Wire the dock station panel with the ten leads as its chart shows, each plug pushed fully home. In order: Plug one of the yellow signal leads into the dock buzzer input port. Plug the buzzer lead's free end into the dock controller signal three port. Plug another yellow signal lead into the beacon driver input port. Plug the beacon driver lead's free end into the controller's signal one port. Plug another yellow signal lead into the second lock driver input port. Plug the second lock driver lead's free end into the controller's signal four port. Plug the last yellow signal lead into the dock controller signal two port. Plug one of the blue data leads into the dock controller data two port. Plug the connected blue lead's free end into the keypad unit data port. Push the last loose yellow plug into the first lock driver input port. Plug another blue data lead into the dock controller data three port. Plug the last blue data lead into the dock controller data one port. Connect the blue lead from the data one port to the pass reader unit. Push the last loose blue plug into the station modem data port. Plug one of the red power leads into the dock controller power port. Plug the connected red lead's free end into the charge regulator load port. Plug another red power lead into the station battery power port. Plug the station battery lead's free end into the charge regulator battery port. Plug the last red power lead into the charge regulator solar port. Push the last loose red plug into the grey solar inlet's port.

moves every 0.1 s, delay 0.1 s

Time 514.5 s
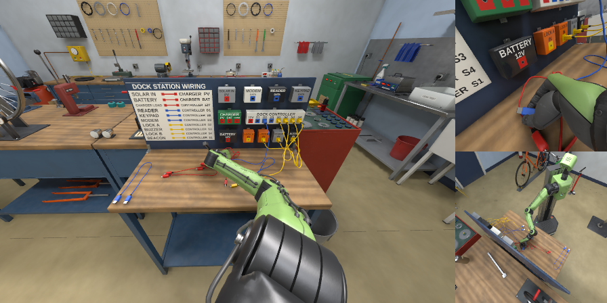C535 R486636428460568562586503552007t517530625i516560626m507544574r490540566e538607335 E440536

Rm500500497r500500497
Rm500500497r500500497
Rt501529488m500500497
Rm500500497r500501497
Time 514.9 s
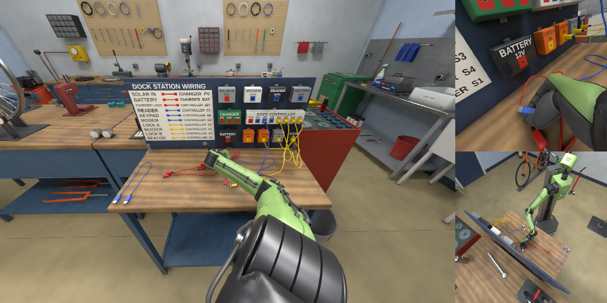C535 R486637428460568561586503552003t517532624i516558626m507544570r490540562e537607335 E440536

hold
Rm500500497r500501497
R501499500
R499489501500501499500m500500497r500501498
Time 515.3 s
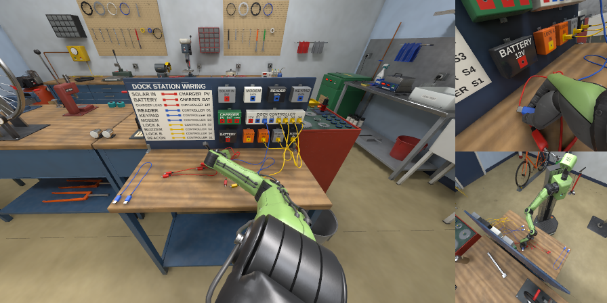C535 R486637428460568561586503552003t517532624i516558626m507544567r490541558e538607335 E440536

R496475499501501497500
R495464491499502494500t500521492i504479491m500501498r500501499
R494462482495502490500t499514496i503485495m500501498r500501499
R493475472489500486500t499515495i503484494
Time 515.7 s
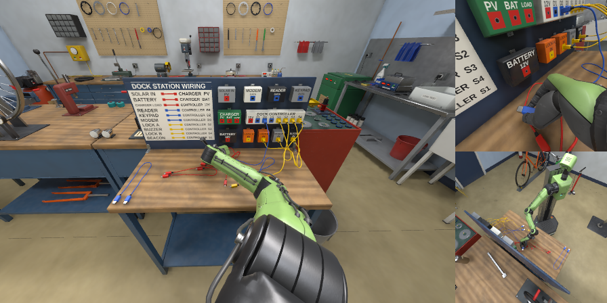C535 R485627426465570562587499550003t517533624i516558626m507544564r490542557e536605337 E440536

R494485469486498485500t500518494i503480492
R501474482491499489500t501521493i503477491
R508456499499501494500t501524492i503475489
R513449509505502497500t502526490i503472487
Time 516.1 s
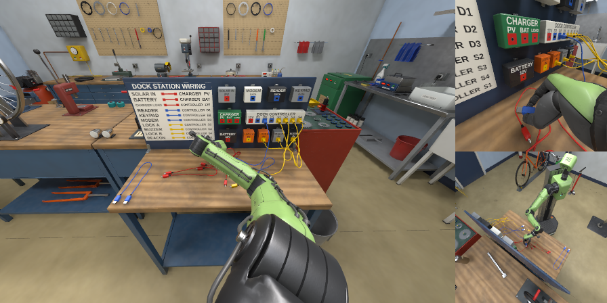C535 R484617415479584551585490551004t517533624i518559626m507545562r490543556e531603339 E440536

R514450511508502499500t501518494i504480492
R515451511509503501500t500513496i503484494
R516451511509504501500
R517451510510503501500
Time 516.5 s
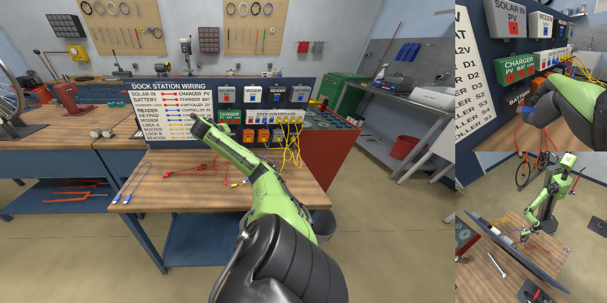C535 R490594420483579559587483547004t517533624i518559627m507545562r490543556e533593344 E440536

R517454509510503502500
R514464506508503502500
R509476503505502501500
R504488501503501500500
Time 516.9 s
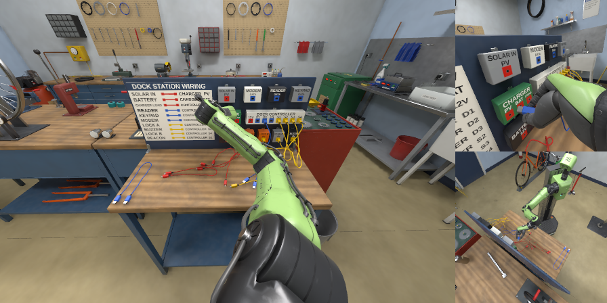C535 R497575425484570570589480540004t517533625i516559626m507545562r490543556e536584347 E440536

hold
hold
R500500500
hold
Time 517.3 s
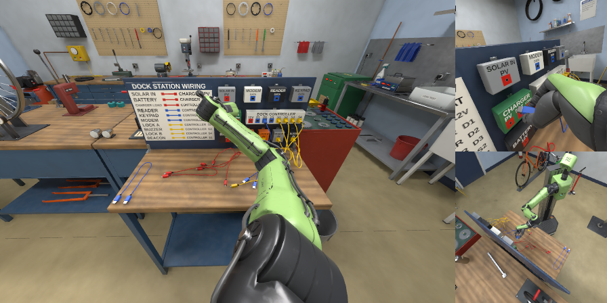C535 R498572425485568572590479539004t517533625i516559626m507545562r490543556e537583347 E440536

hold
hold
hold
hold
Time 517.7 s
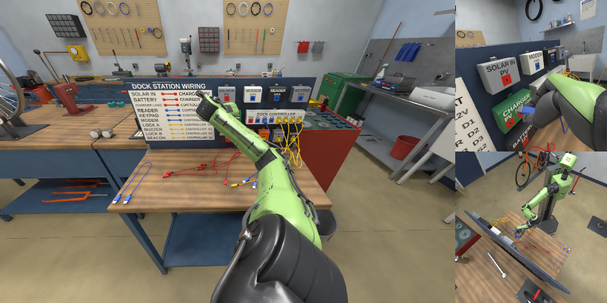C535 R498572425485568572590479539004t517533625i516559626m507545562r490543556e537583347 E440536

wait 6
B500500493
B500500478
R501500500 B500500461
B500500447
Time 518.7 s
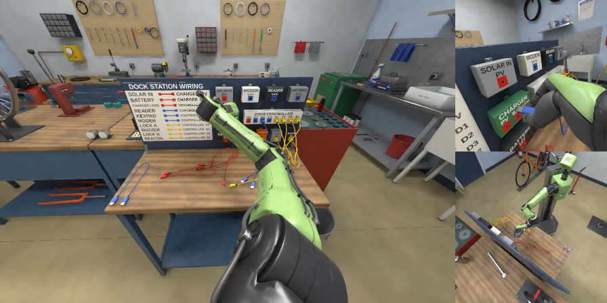C535 R498572425485568572590479539004t517533625i516559626m507545562r490543556e538583347 E440536

R502499500 B500500438
R501499500 B500500435
B500500437
B500500445
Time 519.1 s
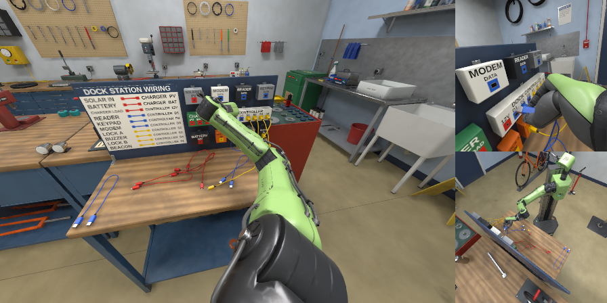C535 R498572425485568572590479539004t517533625i516559626m507545562r490543556e537583347 E440536

B500500457
B500500473
R498500499
hold
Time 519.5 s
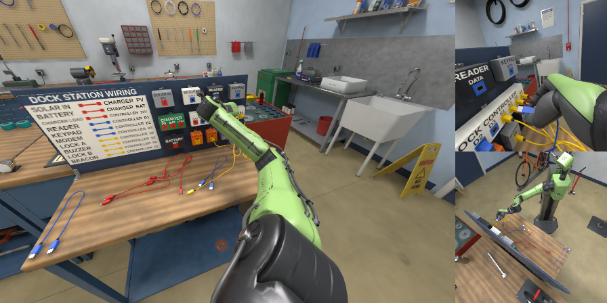C535 R498572425485568572590479539004t517533625i516559626m507545562r490543556e537583347 E440536

R498500499
hold
hold
hold
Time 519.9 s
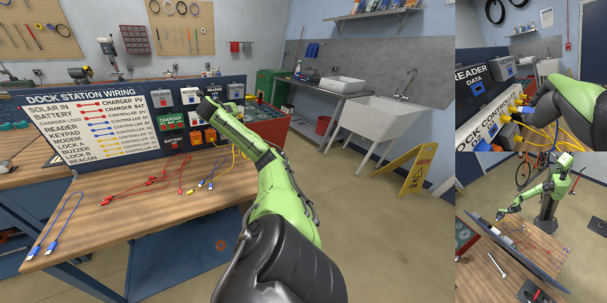C535 R498572425485568572590479539004t517533625i516559626m507545562r490543556e537583347 E440536

hold
hold
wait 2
R500496500e500496500
R500488500e500488500
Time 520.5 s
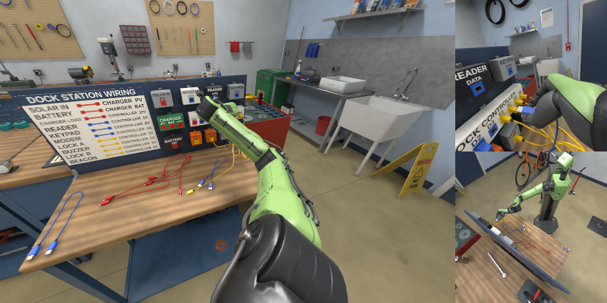C535 R498572425485568572590479539004t517533625i516559626m507545562r490543556e537583347 E440536

R500480499e500481500
R499476499e499479500
R499477499e499479500
R499482500500500500500e500481500
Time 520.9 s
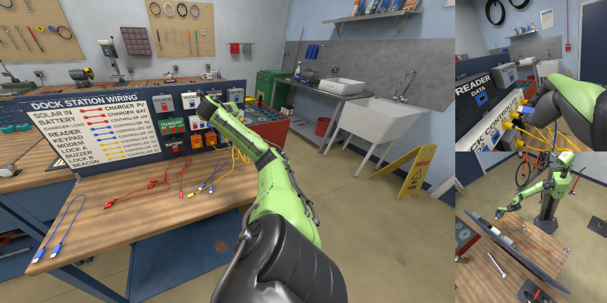C535 R498571425485568572590479539004t517533625i516559626m507545562r490543556e537583347 E440536

R499491500e500489500
hold
R500500500
hold
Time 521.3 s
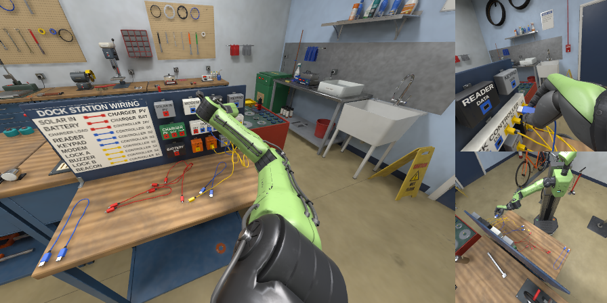C535 R498572425484568572590479539004t517533625i516559626m507545562r490543556e537583347 E440536

hold
hold
hold
R500499500
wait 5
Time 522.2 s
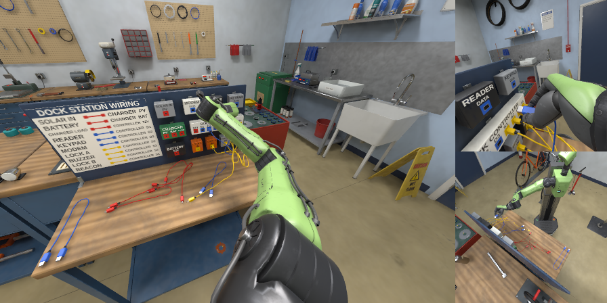C535 R498572425484568572590479539004t517533625i516559626m507545562r490543556e537583347 E440536

hold
hold
R507497508498503502500t501517494i502482493
R516493516496506505500t502521492i504477491
R528489522495509506500t502522492
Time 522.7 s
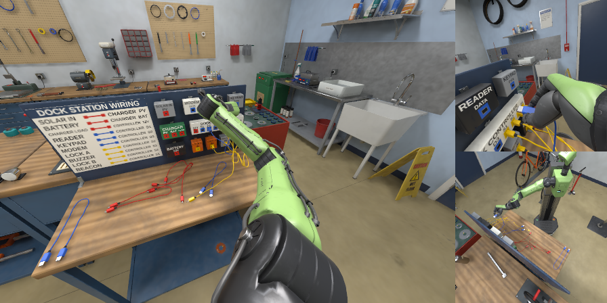C535 R500571428485569571591482537004t517533624i515559626m507545562r490543556e536582348 E440536

R538488526494510506500i504477490
R537492532496507507500t500523491i505474488
R528498536498502508500t501527488i505470485
R513503531501498506500t502532485i502466481
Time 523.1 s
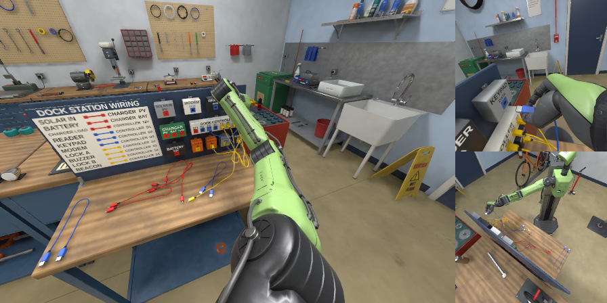C535 R514568440485573567596495527003t518534624i519559626m507545562r490543556e532577350 E440536

R501505523503496504500t503535483i506463479
R497503511t503539479i509460475
Rt503542476i510457471
Rt502539479i509459474
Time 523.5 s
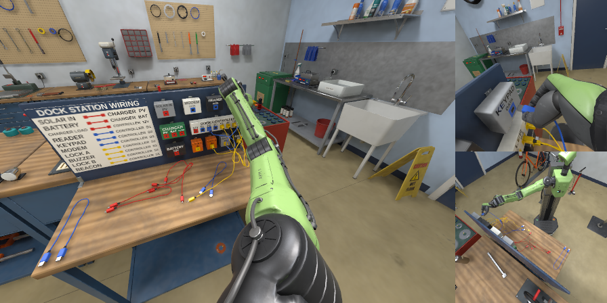C535 R516569448479571568595499531002t519535624i516559626m507545562r490543556e529575351 E440536

R500499500t500531485i507464480m500501499r500501499
Rt499522491i506470486r500501498
Rt498518493i505475489r500501499
hold
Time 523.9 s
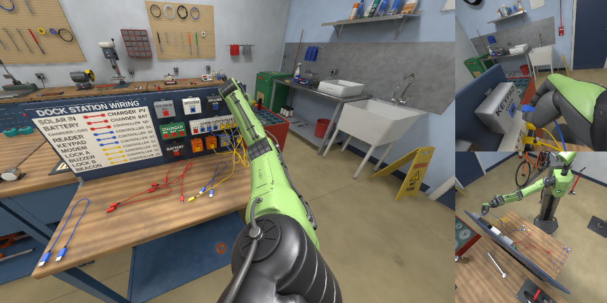C535 R515569449479570568595499531003t519535624i515560626m507546561r490544555e529575351 E440536

Rt498519493m500499501r500500501
hold
hold
hold
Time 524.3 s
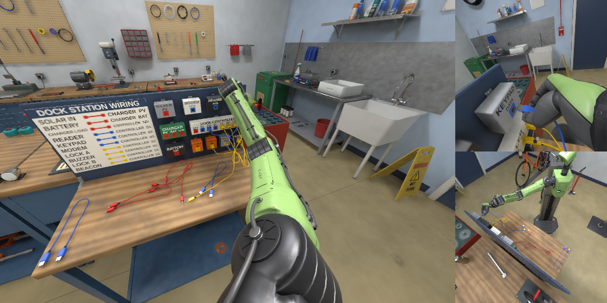C535 R515569449479570568595499531003t519534624i516559626m507545562r490544555e529575351 E440536

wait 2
R501500499
R505500496497499496500t497519493i504477491r500499500
R510500492494498492500
R518498488491497487500t497518494i503478492
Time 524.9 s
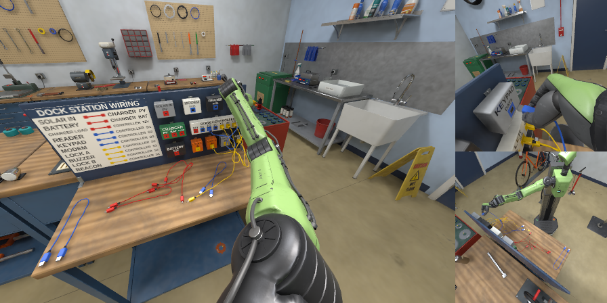C535 R516569448480572567595497531003t518534624i516559626m507545562r490544555e530575351 E440536

R524497485488497484500t500517494
R522497487490498486500t503517494
R515497491493499491500i504479491
R507498495496499495500
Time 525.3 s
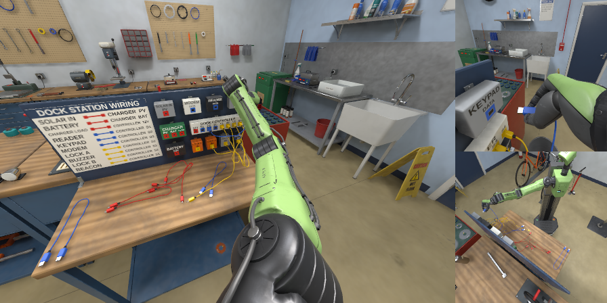C535 R525569442494583555592483536004t514533624i515559626m507545562r490543555e534573350 E440536

hold
R500500499t502518494i503481492
hold
hold
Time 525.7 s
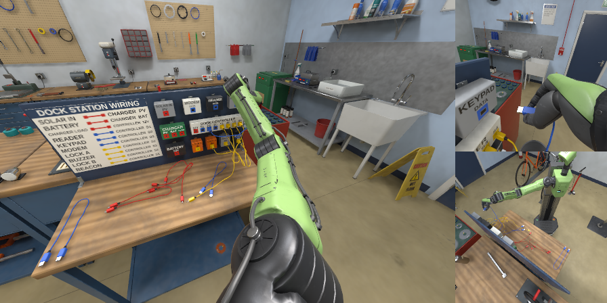C535 R528568441497586552590480538004t516533624i516558626m507545562r490543555e536572350 E440536

hold
hold
R501500500i503481493
hold
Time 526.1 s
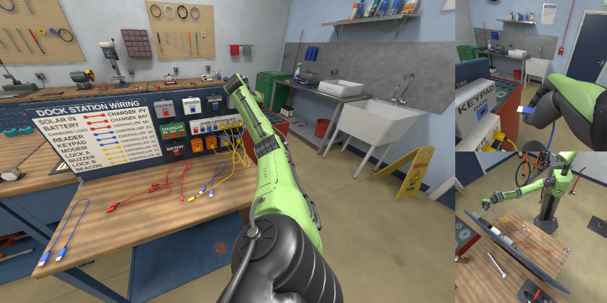C535 R528568441497586552591480538004t516533624i516558626m507545562r490543555e536572350 E440536

hold
hold
hold
hold
B506500500
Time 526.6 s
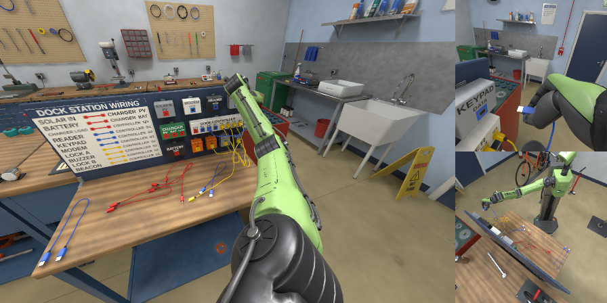C535 R528568441497586552591480537004t516533624i516559626m507545562r490543555e536572350 E440536

B520500500
B533500500
R494502502 B536500500
B529500500
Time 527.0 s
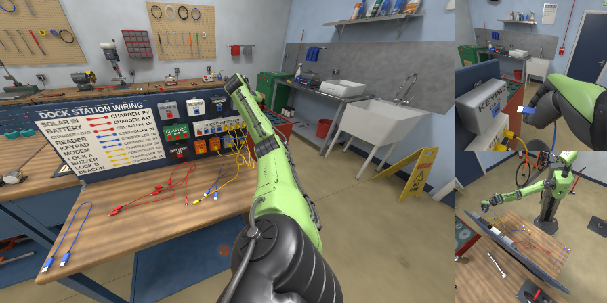C535 R528568441497585552591480537004t516533624i516559626m507545562r490543555e537572349 E440536

hold
hold
hold
hold
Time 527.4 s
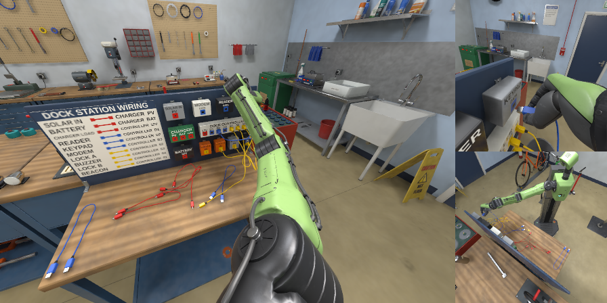C535 R528568441498586552591480537004t516533624i516559626m507545562r490543555e535572350 E440536

hold
hold
hold
hold
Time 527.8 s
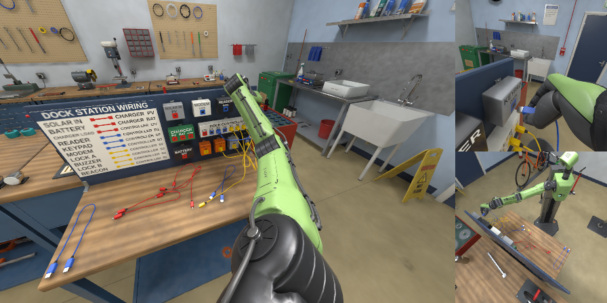C536 R528569441498586552591480537004t516533624i516559626m507545562r490543555e536572350 E440536

hold
R499500500500500500500
hold
R500505500e500505500
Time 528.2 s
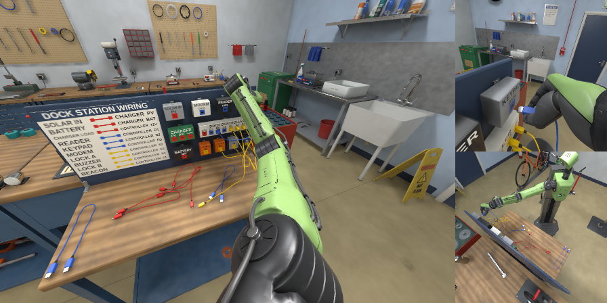C535 R528568441498586552591480537004t516533624i516559626m507545562r490543555e536572350 E440536

R500511499e500512500
R500516499e500516500
R500514500e500514500
R500507500
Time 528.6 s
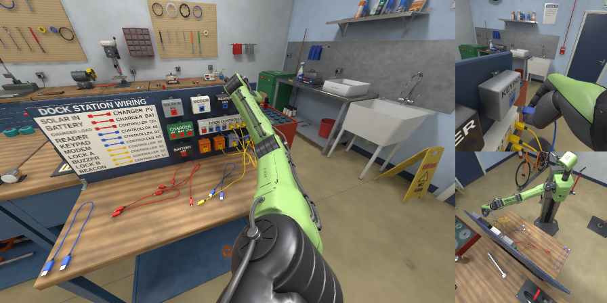C535 R528568441497586552591480537004t516533624i516559626m507545562r490543555e536571350 E440536

hold
hold
hold
hold
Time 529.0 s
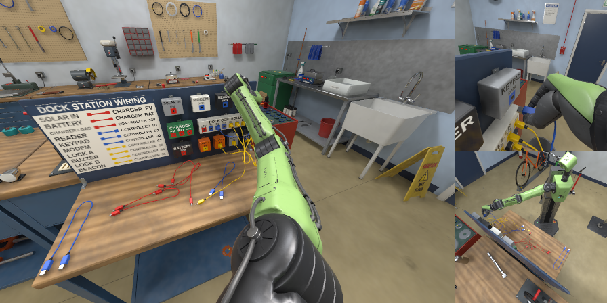C535 R528568441497586552591480537004t516533624i516559626m507545562r490543555e536572350 E440536

hold
Rt502518494
hold
hold
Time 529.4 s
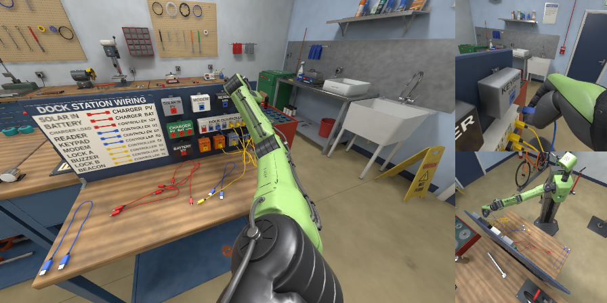C535 R528569441497586552591480537004t516533624i516558626m507545562r490543555e536572350 E440536

hold
hold
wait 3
R501493500502503506500
R502487500505507512500t502521492i504478491
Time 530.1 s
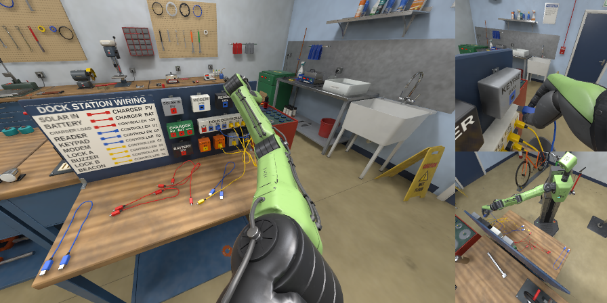C535 R528569441497586552591480537004t517533624i516558626m507545562r490543555e536572350 E440536

R502486500506509515500t502522492
R501487500505508514500i504477490
R500492500503505508500
hold
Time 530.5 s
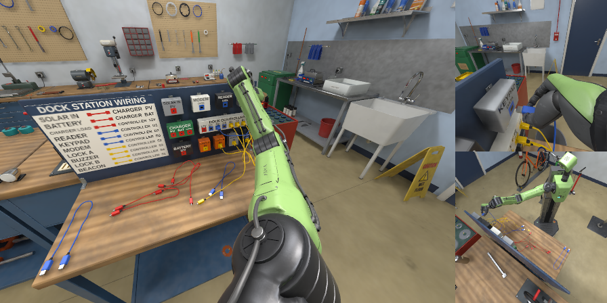C535 R528563442487580559597497526003t517533624i519559626m507545562r490543555e533569351 E440536

hold
hold
hold
hold
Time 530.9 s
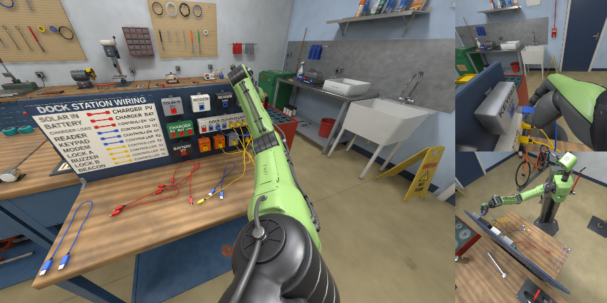C535 R528562441486579560597499524003t517533624i519559626m507545562r490543555e533569351 E440536

R500500499500500500500
hold
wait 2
Rt503522492
hold
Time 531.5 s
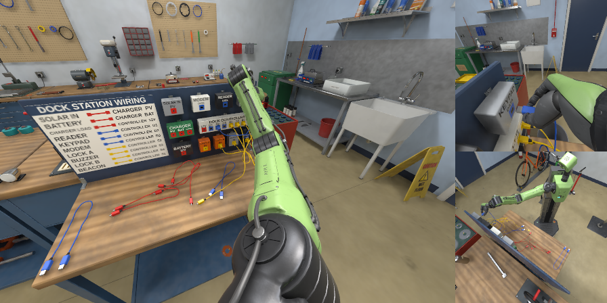C535 R528562441486579560597499524003t517533624i519559626m507545562r490543555e533569351 E440536

hold
hold
hold
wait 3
R499501501503501500500
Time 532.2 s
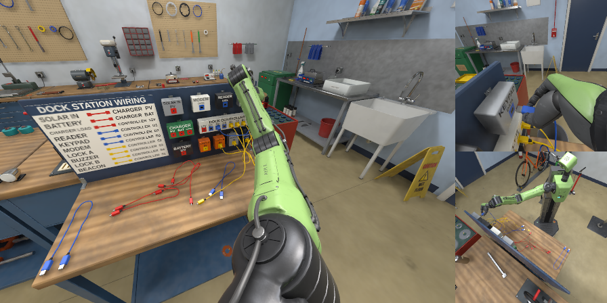C535 R528562441486579560597499524003t518533624i519559626m507545562r490543555e533569351 E440536

R497502503506503500500
R497501504505502500500
R498500504503500500500
R499500504501499501500
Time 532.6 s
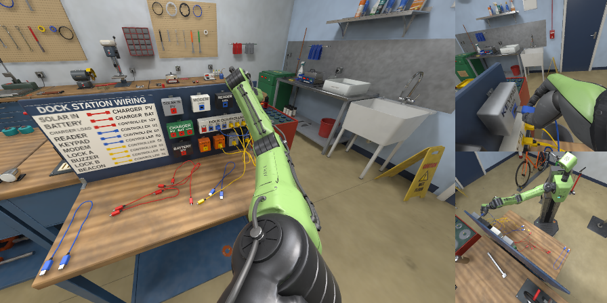C535 R527563443488575565598497522003t518533624i519559626m507545562r490543555e534570351 E440536

R499500503501499501500t503522492
R498500503
R499500502501499500500
R499500502t504526490i502472487
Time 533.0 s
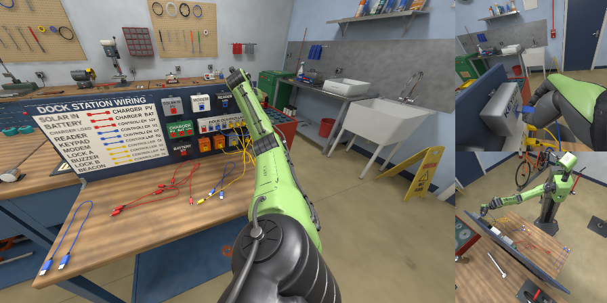C535 R527563444486574566597498523003t518534624i519559626m507545562r490543555e534570351 E440536

Rt505530487i504468484
Rt506534484i505465480
Rt507538480i508462477
Rt507541477i510459474
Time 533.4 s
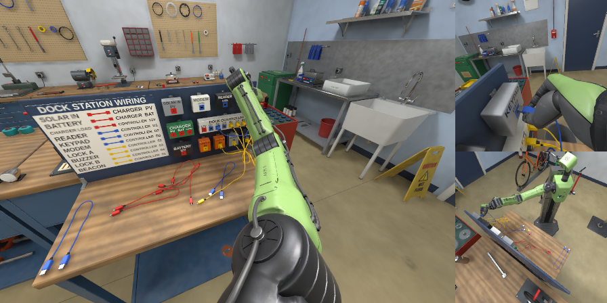C535 R527563445486574566597498523003t518534624i516558626m507545562r490543555e534570351 E440536

Rt506543475i510458472
Rt505542476
Rt504540477i511456471
Rt502536479i511454470
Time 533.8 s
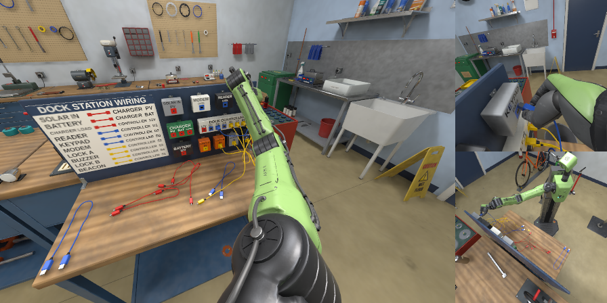C535 R527563445486574566597498523000t522539623i515561626m507545562r490543555e534570351 E440536

Rt499533481i512452469
Rt496531483i512452468
Rt494530484i512452468
Rt493530483
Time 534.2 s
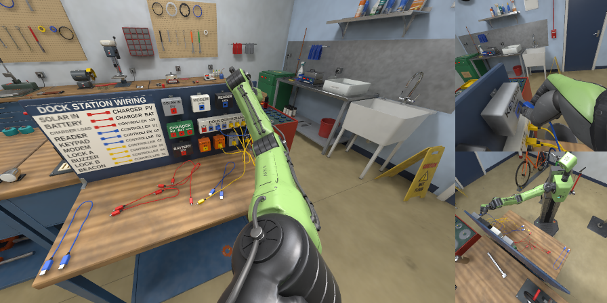C535 R527563445486574566597498523000t527542621i515562626m507545562r490543555e534570351 E440536

Rt491528486i510455473
R500501499t490524488i509458476
R500500496499501500500t489522490i508460478
R500500494498501499500t488519492i507463482
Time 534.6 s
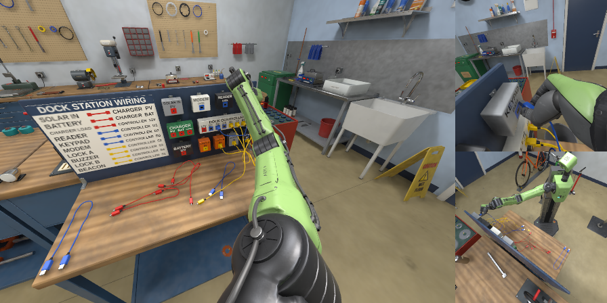C535 R527563444486574566597498523000t526540622i515561626m507545562r490543555e534571351 E440536

R501499492498501499500t487513495i505471487m500501499r500501499
R502498492498501499500t489508497i504479492
R502499494498501499500t495512496i503481493
R501500497t503515496i501484494r500500501
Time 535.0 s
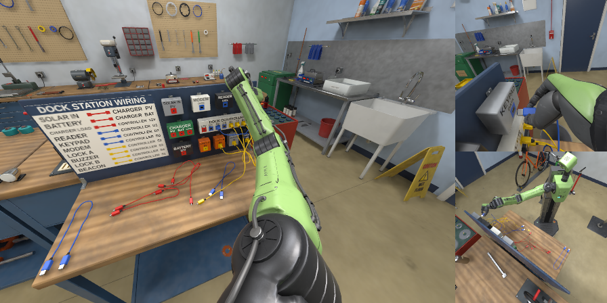C535 R528562441489576564598497521005t511532624i518557625m507546562r490544555e534570351 E440536

Rt507516496i501486495m500499501
hold
hold
hold
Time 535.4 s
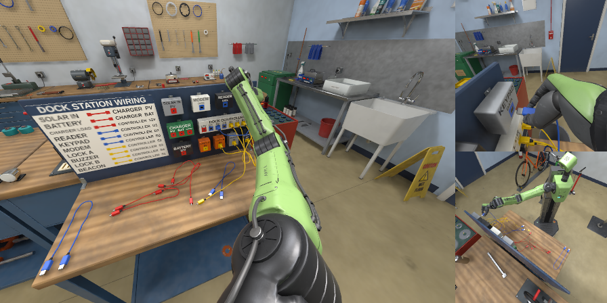C535 R528563441489577563598497521005t515532625i517558626m507545562r490544556e535570351 E440536

Rt501515495
hold
hold
Rt502515496
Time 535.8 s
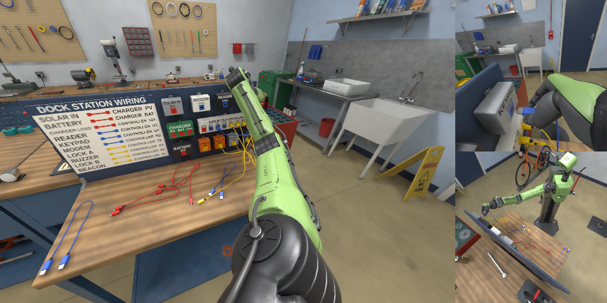C535 R528563441489577563598497521005t515532625i517558626m507545562r490544556e535570351 E440536

hold
hold
hold
hold
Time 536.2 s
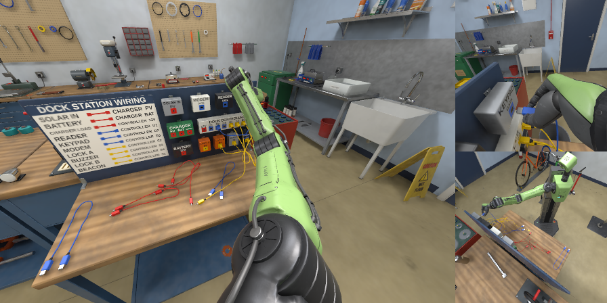C535 R528563441489577563598497521005t516532625i517558626m507545562r490544556e535570351 E440536

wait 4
R500501502t503515495
R500503505501499501500t504521493i503480492r500499500
R499503506t504523492i503478491
R498501505502499501500t502523492i501477490
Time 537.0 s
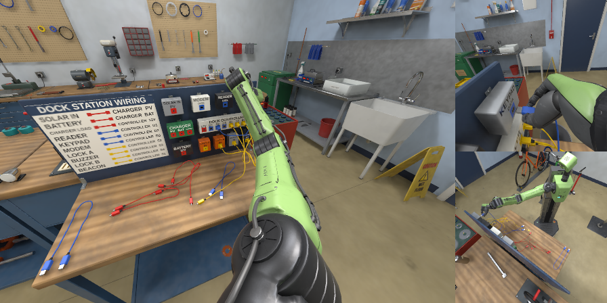C535 R528564442488576563598497521004t517532625i521558626m507545562r490543556e534570351 E440536

R498500503i499477489
R499500503502499500500t502522492i504478490
R499500503
R499500502
